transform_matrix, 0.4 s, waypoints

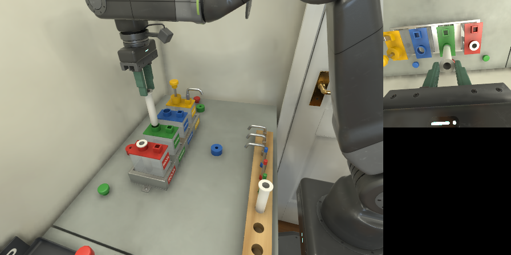R 645 -71 268, 0 0 -100, -1 100 0, 31. Base. Camera 342 376 516, 29 -74 -61, -95 -32 -7
matrix: -1.000 -0.010 0.000 0.645 -0.010 1.000 0.003 -0.071 0.000 0.003 -1.000 0.268; gripper: 0.031
base: 0.000 0.000 0.000

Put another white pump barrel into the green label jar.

matrix: -1.000 -0.010 0.000 0.644 -0.010 1.000 0.002 -0.070 0.000 0.002 -1.000 0.206; gripper: 0.024
